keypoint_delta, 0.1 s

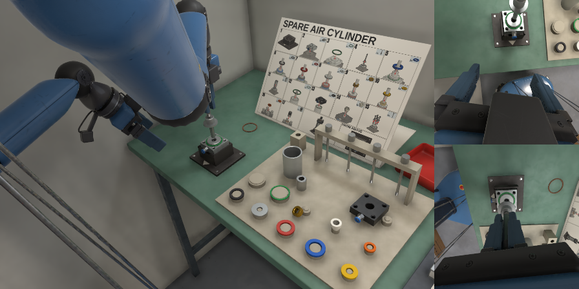R -97 456 744, 0 100 0, 64 0 77, 12. L -236 476 678, 45 86 23, 45 0 -89, 94. Base. Camera 1431, -10 61 78, 99 15 0

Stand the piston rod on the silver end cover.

R499508500503501504497501497 L500500500 B500500500
